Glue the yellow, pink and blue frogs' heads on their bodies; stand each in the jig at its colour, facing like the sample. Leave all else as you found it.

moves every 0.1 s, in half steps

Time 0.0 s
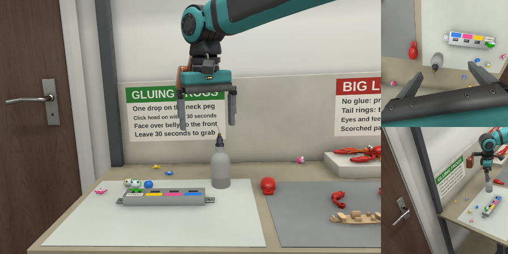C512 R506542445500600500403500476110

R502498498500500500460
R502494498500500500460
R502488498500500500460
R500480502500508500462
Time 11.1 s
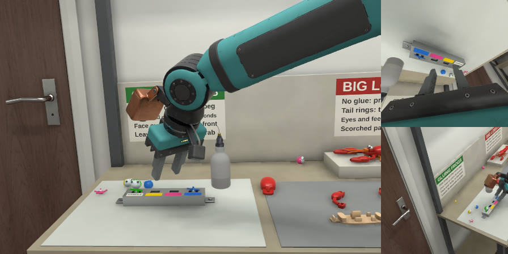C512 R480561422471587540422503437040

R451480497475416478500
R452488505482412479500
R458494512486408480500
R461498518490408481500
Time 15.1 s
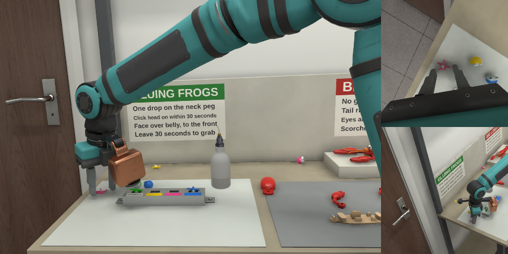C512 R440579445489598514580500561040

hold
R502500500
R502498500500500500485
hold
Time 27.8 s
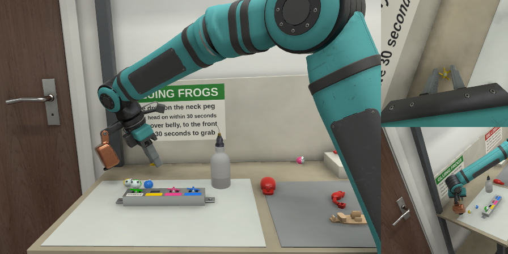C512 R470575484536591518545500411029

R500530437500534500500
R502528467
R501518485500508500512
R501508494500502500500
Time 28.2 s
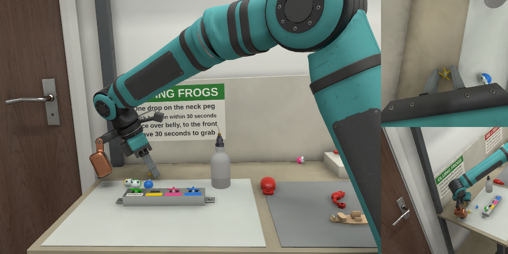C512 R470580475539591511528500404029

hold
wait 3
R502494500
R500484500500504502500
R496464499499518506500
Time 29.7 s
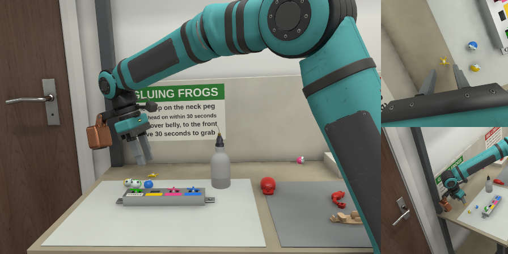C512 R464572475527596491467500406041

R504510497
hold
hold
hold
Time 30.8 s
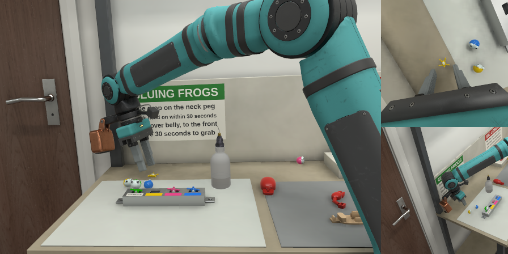C512 R465576475526596490464500407041

R511532496500498500500
R509524496
R506514497
R504506497
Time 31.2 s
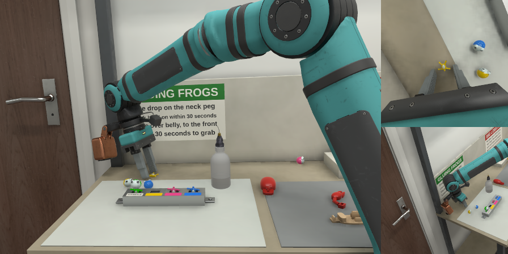C512 R466580475526596490465500406041

hold
hold
R502498500500500500485
hold
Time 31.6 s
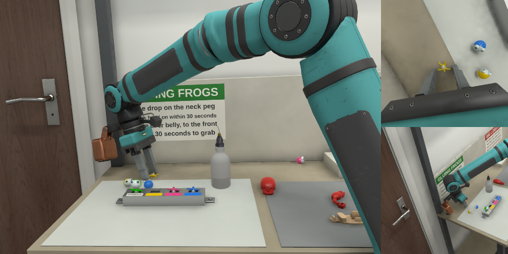C512 R466581475526596490465500406031

hold
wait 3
R502492498
R503484495502502502500
R502464489503510507500
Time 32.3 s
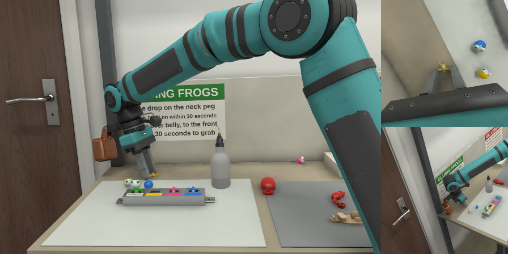C512 R466580475526596490465500406028

R504448479507520515500
R505436464513536526500
R506432448521550535500
R508438435528560541500
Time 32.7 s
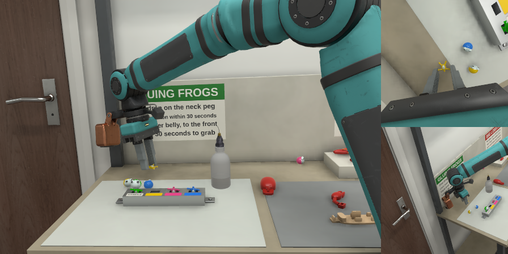C512 R466572470514599493450501413028

R510448427533566545500
R512460422539566543500
R513466420542568541500
R515470418548566536500
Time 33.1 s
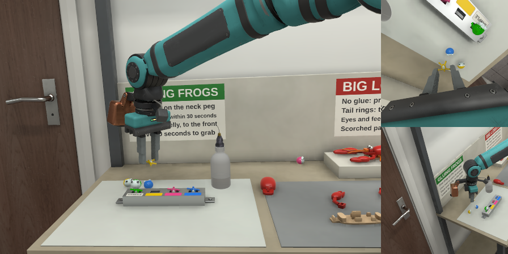C512 R468565458491599512422501437028

R515472420551566531500
R518476423552562527500
R517480430553558522500
R518484433554554518500
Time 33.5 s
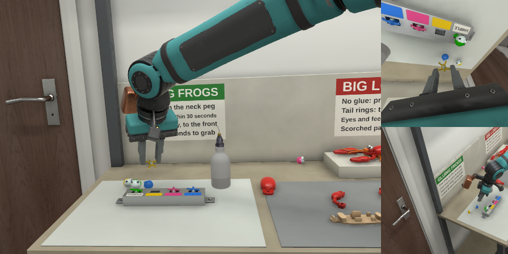C512 R470562448486591540406501465028

R518486435558554513500
R517486440555550510500
R515488448550542507500
R511488463538532505500
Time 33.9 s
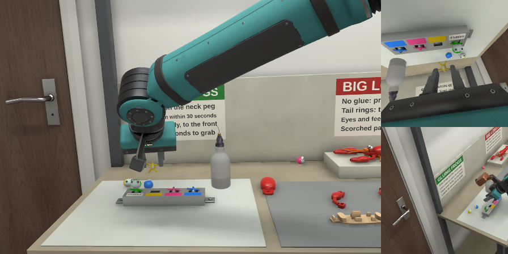C512 R473560437496574568400500493028

R508492478523520502500
hold
R503496495504504499500
hold
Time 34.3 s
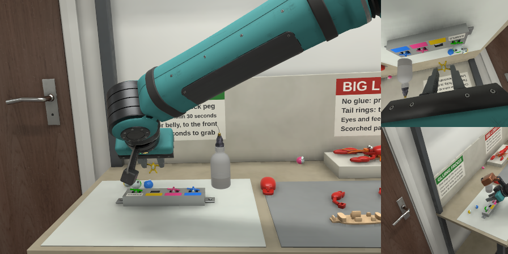C512 R474559434503564577400499505028

hold
hold
hold
R504506499
R504516499
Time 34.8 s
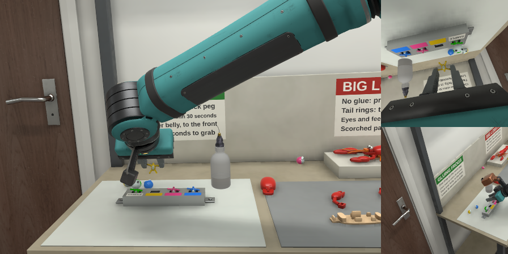C512 R474559434503564577400499505028

R504532499502502500500
R504546497
R504550497
R504544497502502500500
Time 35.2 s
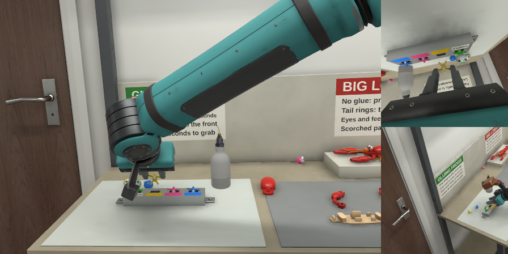C512 R474567434504563578400499506028

R504534497
R503526495
R501520494
R502514489
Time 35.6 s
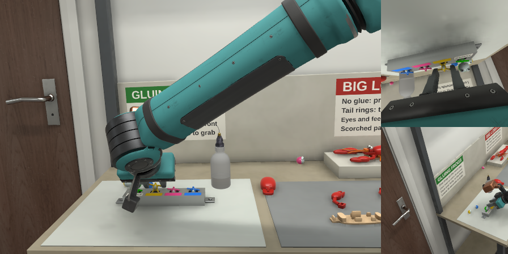C512 R474572433505562578400500506028

R502510489
R502506491
hold
R502500498500500500504
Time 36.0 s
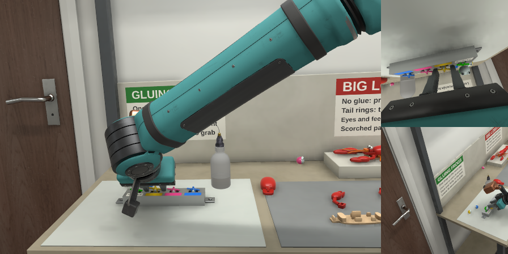C512 R474573432505562578400500506031

hold
R502498498
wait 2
R503492495
R504484491498500500500
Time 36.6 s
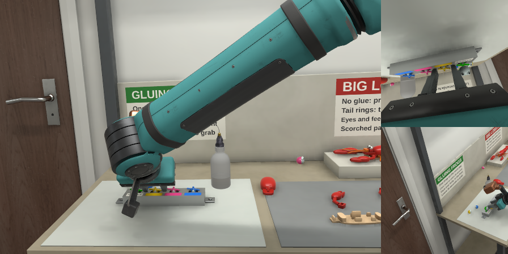C512 R474573432505562578400500506032

R513462481492502502500
R527440470486506503540
R548412464474512503500
R566396463464518505500
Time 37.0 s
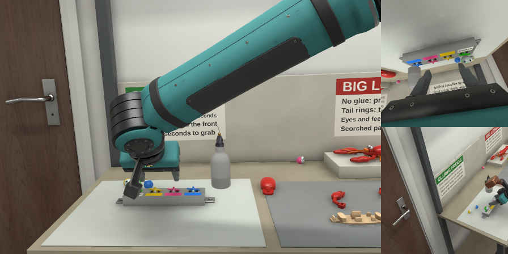C512 R477566428506567574400499509066

R581392476452524507500
R590398493445528511500
R594414521441534513500
R595428541438538518500
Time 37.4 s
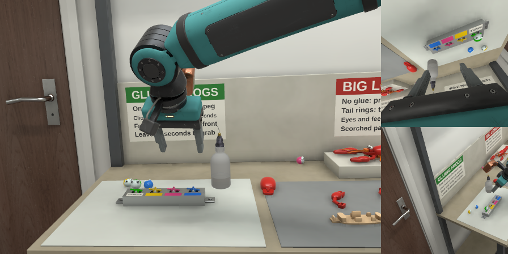C512 R492548427512587547403499526072

R592440558439542520500
R592446564439542524500
R590450566444542527500
R590452564446542529500
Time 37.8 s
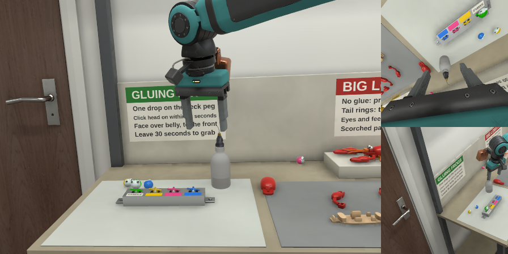C512 R507540437506599513412499548072

R590454564449542532500
R581468562446542537500
R572488559445544543500
R551526551443542552500
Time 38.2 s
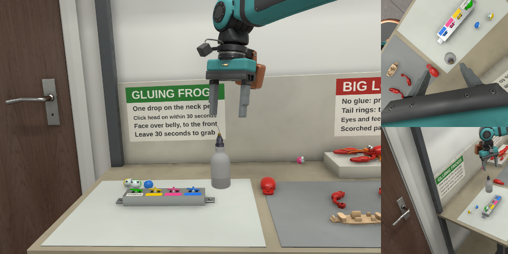C512 R519536447485597484426500568072

R528560541445542555500
R510586529450538558500
R498594521456534555500
R492582510467526543500
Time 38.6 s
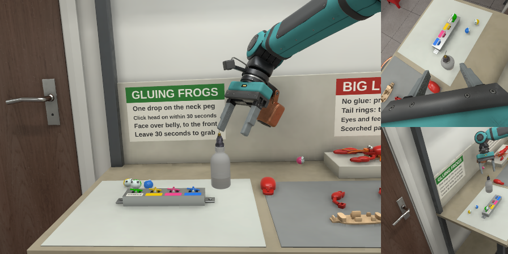C512 R521549452451580465442500581072

R488562502481518528500
R489536496
R493516495
hold
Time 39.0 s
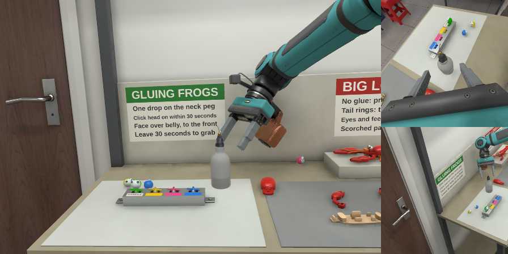C512 R519556452442573464447500585072

R500500498500500500500
hold
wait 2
R498502498
R495508497
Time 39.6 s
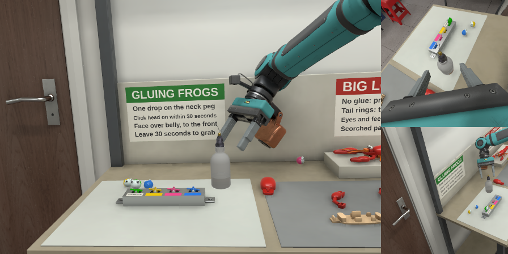C512 R519556452442573464447500585072

R488520492
R481530487500500500492
R474538483
R472542481
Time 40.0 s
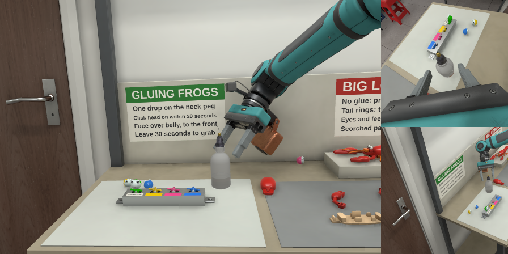C512 R516561451442573463447500585064

R474540483
R479538484
R483530487
R488520490
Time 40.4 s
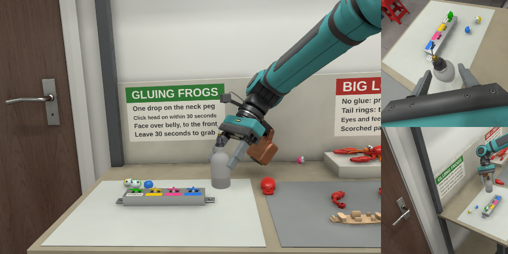C512 R512567448442573463447500585064

hold
hold
hold
R502498498500500500481
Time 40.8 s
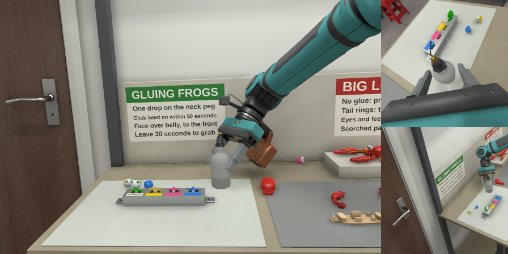C512 R512568448442573463447500585064

hold
hold
hold
R500498500
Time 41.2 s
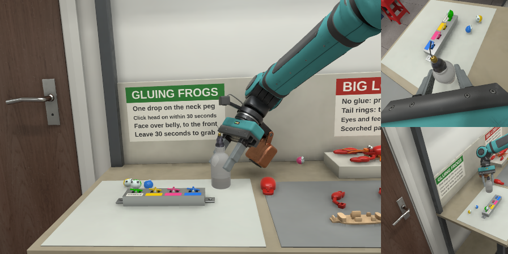C512 R512568448442573463447500585047

hold
hold
hold
hold
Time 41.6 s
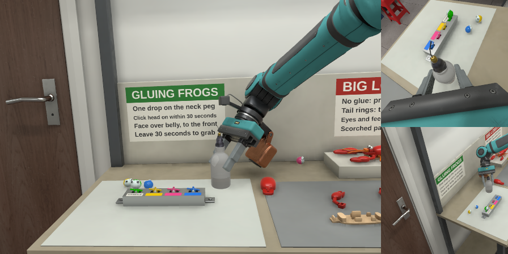C512 R512568448442573463447500585047

hold
R500498498
hold
hold
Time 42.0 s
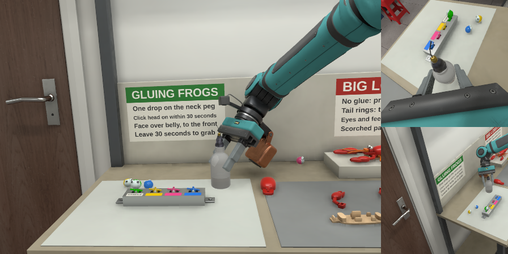C512 R512568448442573463447500585047

R500492498500500500497
R500484498502498498500
R494466499507494493500
R486452501513488483500
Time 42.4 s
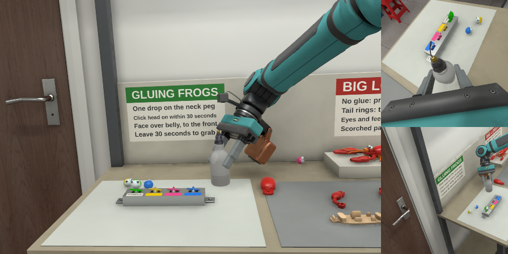C512 R511565448445575464445500584047

R472446503525476469500
R458450504536464454500
R443464509549454446500
R433480513556450442500
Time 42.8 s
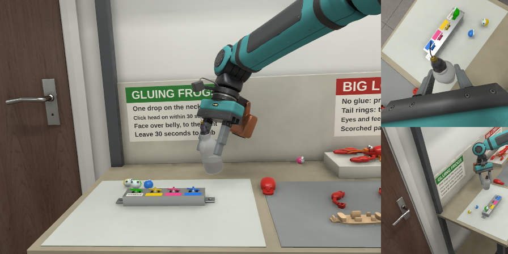C512 R505559449471592472430500571047

R428494516563450445500
R424504519568450448500
R424508519573450454500
R425512521576448459500
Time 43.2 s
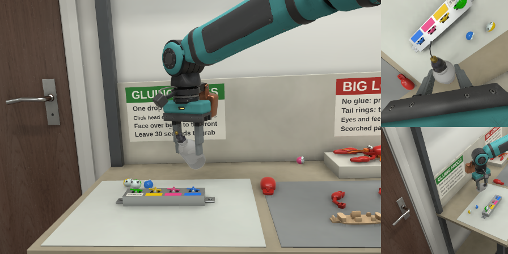C512 R493560452503600505413500549047

R426522520577448465500
R431534521578448471500
R439548520575450479500
R446556516568454485500
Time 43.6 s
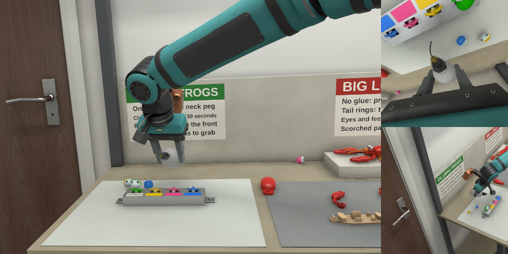C512 R482565456512587548403501523047

R463554509549464493500
R478544504530478496500
R492528502514488499500
R500514500
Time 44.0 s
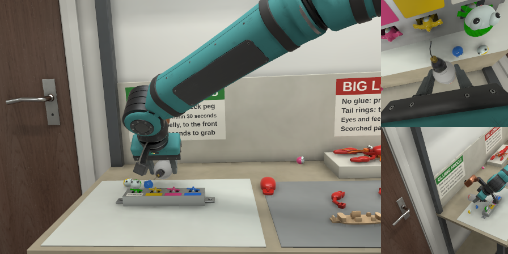C512 R477572457507577563401500510047

hold
hold
hold
hold
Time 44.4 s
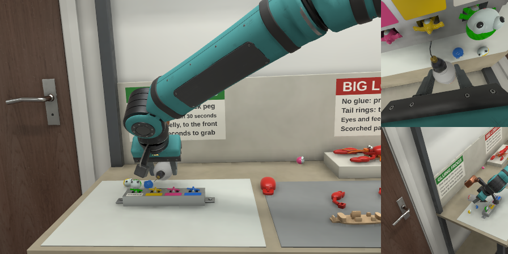C512 R477573457506577564400500509047

hold
hold
hold
R504498499
